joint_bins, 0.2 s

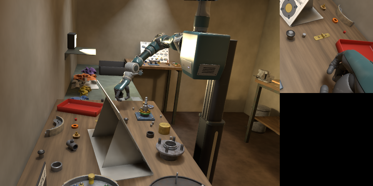R joints 55 86 -92 120 74 -26 6, 373 -257 68, -13 9 -99, 84 54 -6, 14, tips 17 26 106, 17 68 108, 7 44 74, -10 40 66, -21 39 59. Torso joints 806. Base. Camera 566 1112 555, -20 -93 -29, -98 18 8

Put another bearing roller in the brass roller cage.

130 119 134 100 150 130 117 38 128 128 128 128 128 128 128 128 128 128 128 128 128 128 128 128 128 128 128
